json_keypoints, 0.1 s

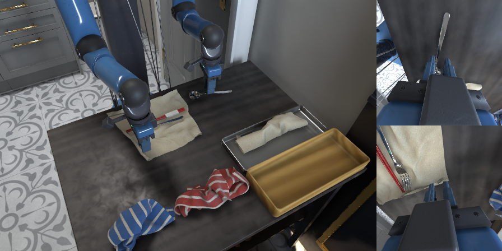R 549 -158 58, 0 0 -100, 100 0 0, 21. L 400 164 45, 0 1 -100, 98 -18 0, 23. Base. Camera 1104 -284 790, -58 30 -76, 46 89 -1
{"right": {"points": [548.7, -157.9, 177.7, 528.3, -158.0, 57.7, 568.8, -157.9, 57.6]}, "left": {"points": [399.6, 163.4, 165.1, 421.2, 160.4, 45.2, 378.8, 168.0, 45.1]}, "base": [0.0, 0.0, 0.000]}

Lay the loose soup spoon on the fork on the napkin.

{"right": {"points": [548.9, -157.7, 177.6, 528.4, -158.0, 57.6, 568.9, -157.9, 57.5]}, "left": {"points": [398.9, 164.5, 156.9, 419.5, 160.3, 36.8, 377.1, 168.3, 37.0]}, "base": [-0.1, 0.0, 0.000]}
